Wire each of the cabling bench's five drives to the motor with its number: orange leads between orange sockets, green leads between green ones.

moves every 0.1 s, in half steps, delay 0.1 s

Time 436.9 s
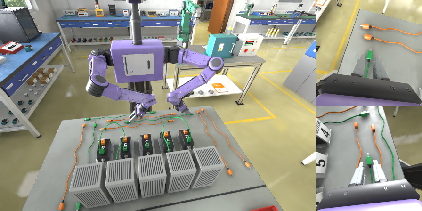C542 R454691422434574487482500598027e425604402 L566691445566574513520500402027e594600459

R477518497496500516500 L521518507504500484500
R488510498 L512508504
R496504500498500504500 L504504502500500496500
hold
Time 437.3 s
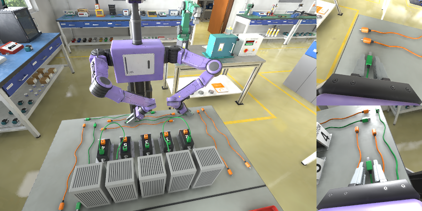C542 R451694422427567486482500598027e429606403 L569694446573567515520500402027e591603454

R500500500 L500500500
hold
hold
hold
R500500500500500500473 L500500500500500500473
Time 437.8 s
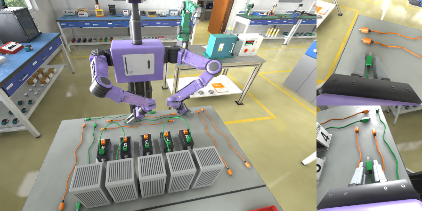C542 R451694422427567486482500598027e429606403 L569694446573567515520500402027e591603453

hold
hold
hold
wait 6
R500476500503502495500 L498474499501500503500e511490517
